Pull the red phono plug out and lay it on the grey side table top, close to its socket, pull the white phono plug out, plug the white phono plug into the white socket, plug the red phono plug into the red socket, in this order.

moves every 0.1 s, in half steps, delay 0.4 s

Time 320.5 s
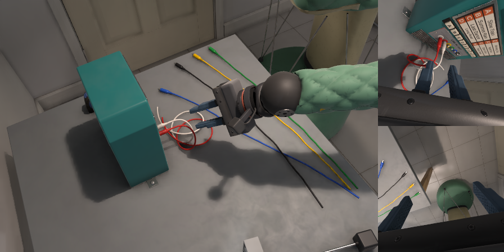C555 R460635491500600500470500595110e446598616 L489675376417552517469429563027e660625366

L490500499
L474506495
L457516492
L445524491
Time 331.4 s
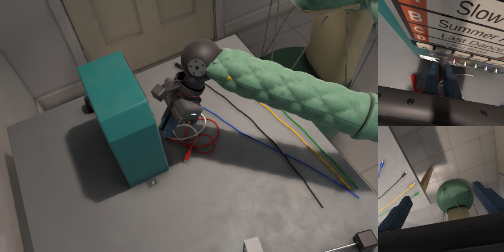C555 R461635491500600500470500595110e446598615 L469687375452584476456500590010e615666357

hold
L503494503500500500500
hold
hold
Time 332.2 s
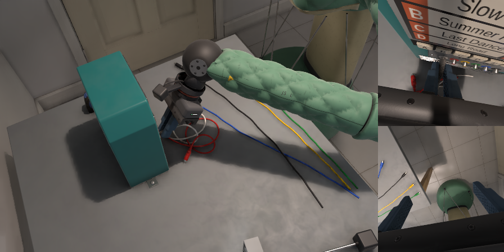C555 R460635491500600500470500595110e446598616 L469687374450583475456500590010e616665357

hold
L501496501
hold
L504494504500498500500
L517482508501496499500
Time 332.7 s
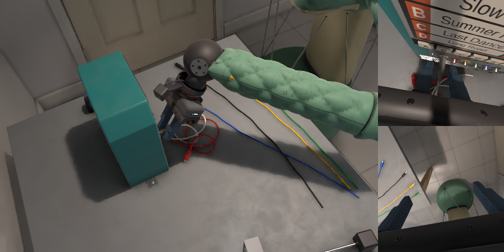C555 R460635491500600500470500595110e446598616 L469687375450583475456500590027e617664357

L533472504504490496500
L548470494508480489500
L556482482513470484500
L553506477514468483500
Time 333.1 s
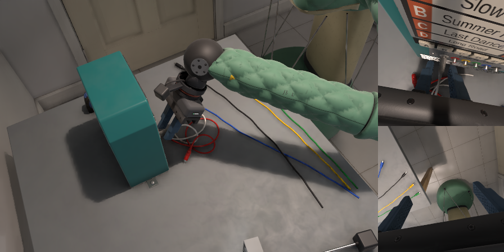C555 R460635491500600500470500595110e446598616 L470686375450583475455500589027e617664357

L541528475514468483500
L522546480514466483500
L506556489514466483500
L496558493513470484500
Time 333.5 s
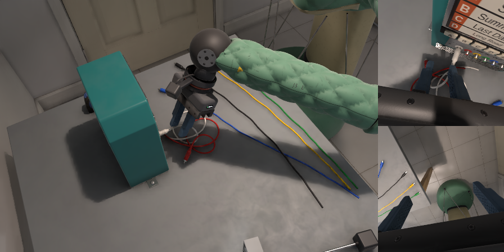C555 R460635491500600500470500595110e446598616 L480683373461589474441498581027e620661357

L496552493510476487500
L497538494506486494500
L499522496
L500506500500500500500
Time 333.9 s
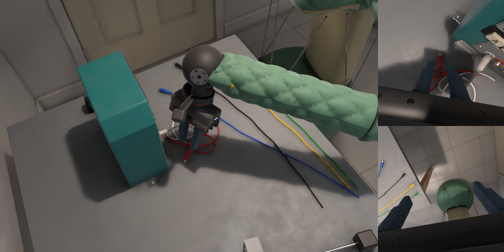C555 R460635491500600500470500595110e446598616 L483693369479595477424499564027e618663357

hold
hold
hold
hold
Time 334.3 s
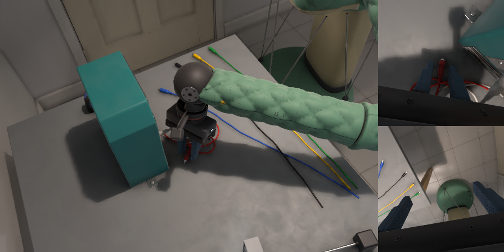C555 R460635491500600500470500595110e446598616 L482701367485597479418500557027e614668357

hold
L500494503
hold
L500496503
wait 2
L500496503500500500473
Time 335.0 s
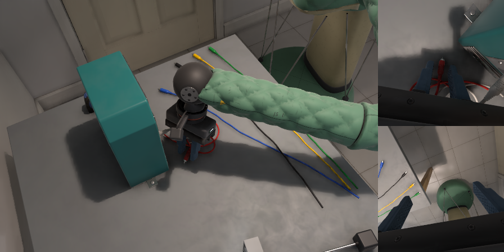C555 R460635491500600500470500595110e446598616 L482701367485597479418500558027e613668357

hold
hold
hold
hold
L503486503497502500500
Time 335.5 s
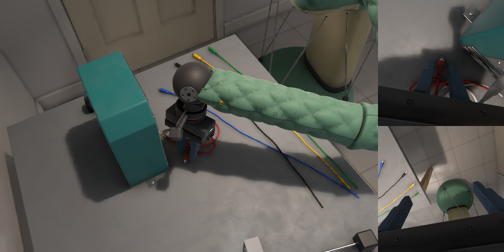C555 R460635491500600500470500595110e446598616 L482701367485597479418500558014e613668357

L504474504494504500500
L504464504486510500500
L503462506475516500500
L503460508469520500500
L502460510469522500500
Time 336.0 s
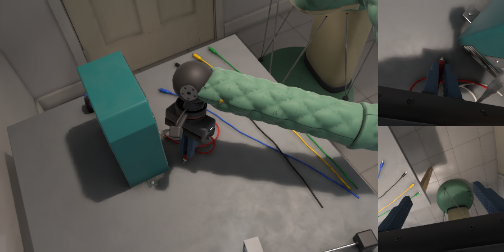C555 R460635491500600500470500595110e446598616 L482700367485596478419501558010e613668357

L503460511469522500500
L502464513469522500500
L499464516467522499500
L496464518467522499500
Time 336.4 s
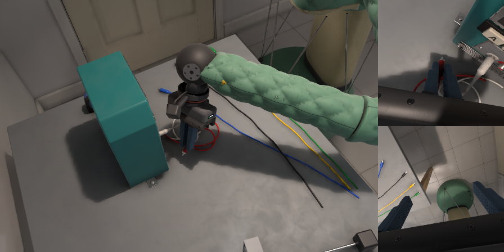C555 R460635491500600500470500595110e446598616 L483694368482592465425510565010e613666357

L493470524469522500500
L492478528469522500500
L488482533469522500500e483506500
L485488533469522500500
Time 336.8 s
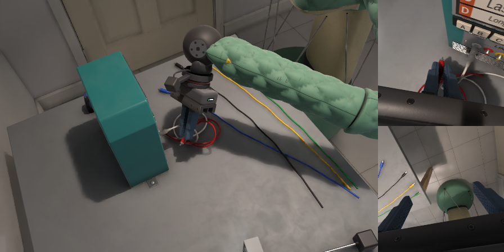C555 R460635491500600500470500595110e446598616 L482685371474581447438528573010e613665357

L483492534467524502500
L482498533469524500500
L481500531469522500500
L476502527469522500500
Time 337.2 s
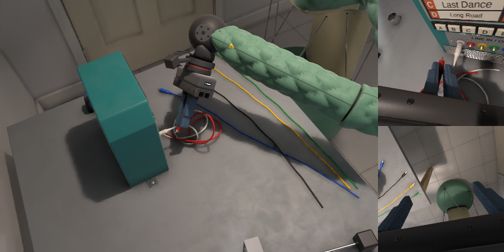C555 R460635491500600500470500595110e446598616 L480681376464567435450545574010e611665357

L476502522472520500500
L478504514477516500500
L486500509487510502500
L494498506494504500500
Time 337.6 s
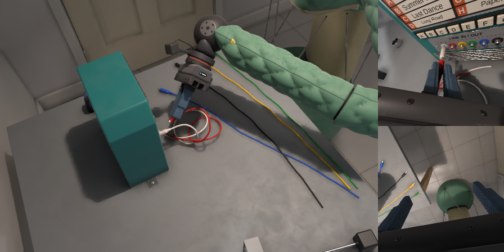C555 R460635491500600500470500595110e446598616 L476682383453551428462562569010e608667357

hold
hold
L500502494
L500508489
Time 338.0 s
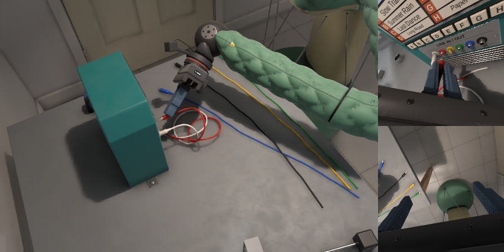C555 R460635491500600500470500595110e446598616 L471683385445541427469571563010e607669358

L500510486
L500508489
L496504493
L493500496
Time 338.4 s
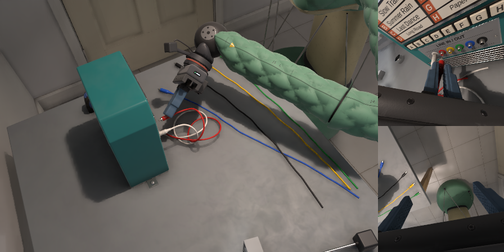C555 R460635491500600500470500595110e446598616 L471684384446541427469571563010e607670358

L494496497
L493496496
L491496497
L490496499
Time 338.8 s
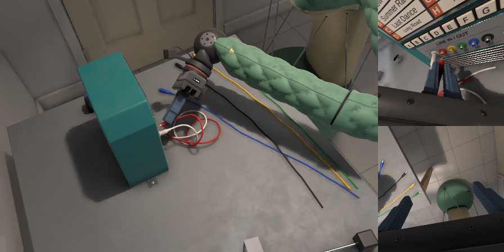C555 R460635491500600500470500595110e446598616 L471686382446541427469571563010e608670358

L494496500
hold
hold
hold
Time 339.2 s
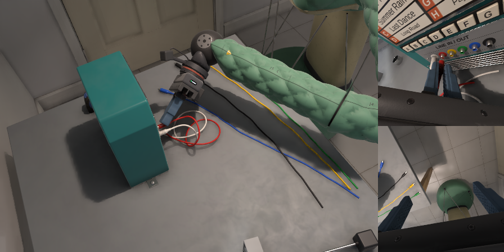C555 R460635491500600500470500595110e446598616 L469686381446541427469571563010e607670358

L493496499
L487496496
L486496495
L486496495
L483496495
L484496493500502503500
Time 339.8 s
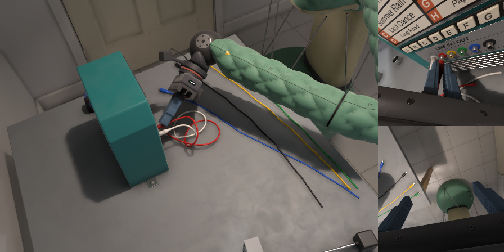C555 R460635491500600500470500595110e446598616 L468686380446541427469571563010e606671358

L487496496
hold
hold
L497496500
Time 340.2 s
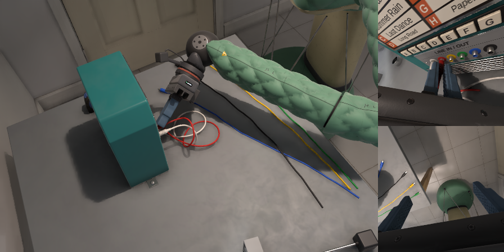C555 R460635491500600500470500595110e446598615 L466686379447542427469571563010e604672358

L504496504
L506496506
hold
hold
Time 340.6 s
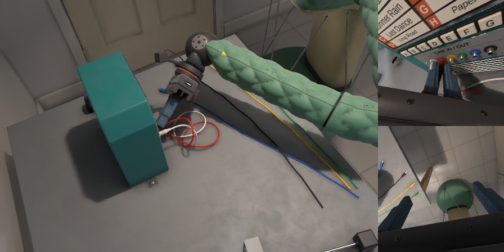C555 R460635491500600500470500595110e446598615 L466686379447542427469571563010e604672358

L503494503500500500500
hold
hold
hold
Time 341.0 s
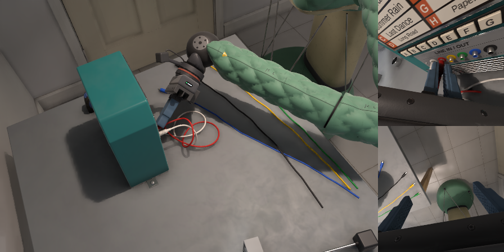C555 R460635491500600500470500595110e446598616 L466686379446541427468571563010e605671358

L501496501
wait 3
L501496501500500500500
hold
hold
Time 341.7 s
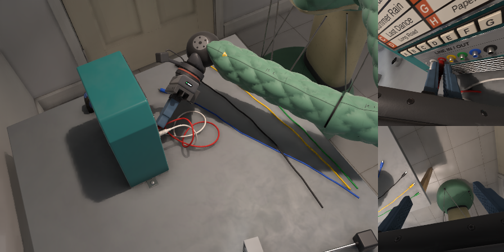C555 R460635491500600500470500595110e446598616 L466686379446542427469571564010e605671358

hold
L501496501500500500522
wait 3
L501496504
L509490514
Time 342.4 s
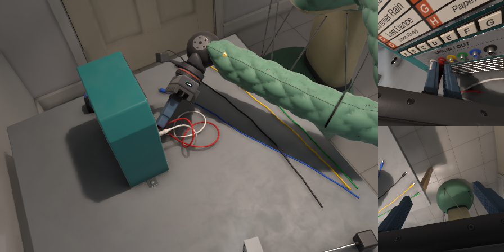C555 R460635491500600500470500595110e446598616 L466686379446542427469570564016e606671358

L519484524
L533474538
L546464548
L554456553
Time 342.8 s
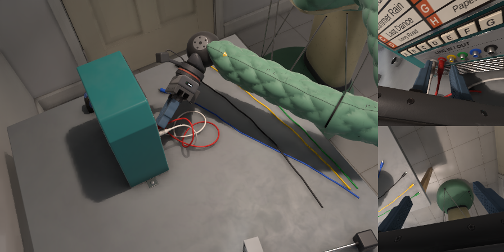C555 R460635491500600500470500595110e446598616 L466686379446542427469570564032e606671358

L559452554
L557454553
L553456549
L541464538
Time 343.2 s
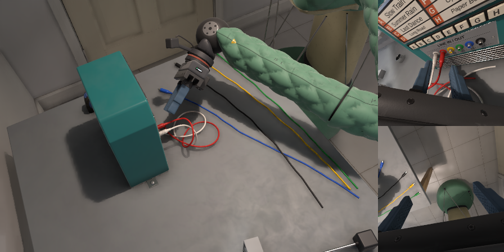C555 R460635491500600500470500595110e446598616 L474680388445542427469570564032e607670358

L529474525
L517486514
hold
hold
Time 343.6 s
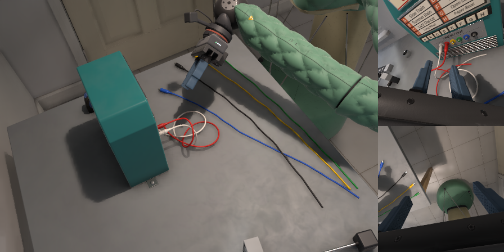C555 R460635491500600500470500595110e446598616 L484672397445542427469570564032e609667357

L500496503
hold
hold
hold
hold
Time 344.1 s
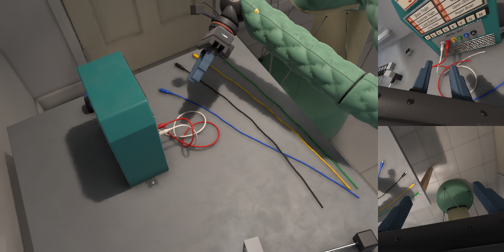C555 R460635491500600500470500595110e446598615 L488669400446542427469570564032e610666357

hold
hold
hold
hold
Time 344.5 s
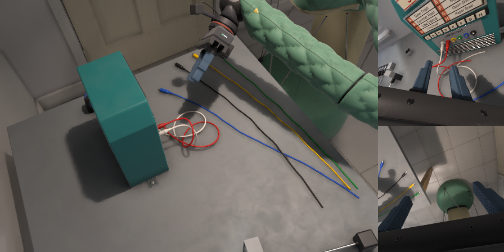C555 R460635491500600500470500595110e446598615 L488669400446542427469570564032e609666357

hold
hold
hold
hold
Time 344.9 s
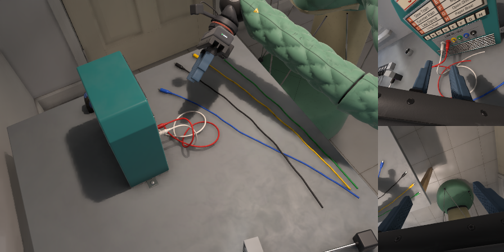C555 R460635491500600500470500595110e446598615 L488669400446542427469570564032e609666357

done
